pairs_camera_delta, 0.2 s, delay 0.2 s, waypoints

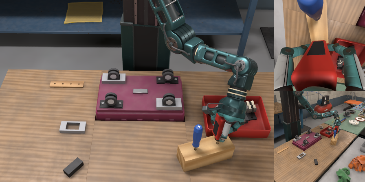R 301 139 1201, -6 73 68, 33 -63 70, 38, tips 0 -34 151, 28 16 151, -13 8 148. Base. Camera 1096, -1 -70 -72

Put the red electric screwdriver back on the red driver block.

position x=+0 y=-35 z=-36 grip=+45 thumb thumb_x=+0 thumb_y=-17 thumb_z=+1 index index_x=+16 index_y=+9 index_z=+1 middle middle_x=-29 middle_y=+16 middle_z=+4 | base forward=+0 left=+0 turn_left=+0.0
